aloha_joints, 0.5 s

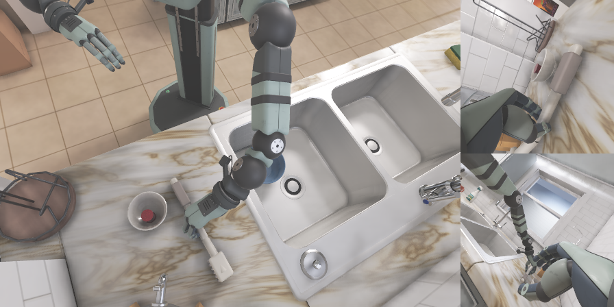R joints 133 30 27 127 -34 7 -68, 426 34 1082, 11 63 -77, 39 68 62, 45, tips 13 11 105, 17 68 105, 4 68 106, -10 68 102. L joints 104 31 8 49 -33 -21 -62, 698 336 931, 36 3 -93, -66 71 -23, 12, tips 12 -24 104, 15 -49 105, 4 -49 105, -11 -48 102. Torso joints 743. Camera 748 376 1528, -40 -3 -92, -31 95 10
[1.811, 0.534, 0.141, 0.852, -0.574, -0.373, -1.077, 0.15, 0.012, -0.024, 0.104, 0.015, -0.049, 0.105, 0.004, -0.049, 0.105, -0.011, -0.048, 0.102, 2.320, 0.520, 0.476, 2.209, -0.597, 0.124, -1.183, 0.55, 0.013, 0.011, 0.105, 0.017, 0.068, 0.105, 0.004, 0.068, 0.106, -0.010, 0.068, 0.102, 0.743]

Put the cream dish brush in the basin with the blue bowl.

[2.143, 0.601, 0.015, 1.179, -0.448, -0.287, -1.086, 0.00, 0.014, -0.050, 0.094, 0.017, -0.033, 0.099, 0.004, -0.042, 0.103, -0.011, -0.044, 0.101, 2.326, 0.520, 0.477, 2.212, -0.595, 0.125, -1.179, 0.56, 0.013, 0.010, 0.104, 0.017, 0.068, 0.105, 0.004, 0.068, 0.106, -0.010, 0.069, 0.102, 0.742]
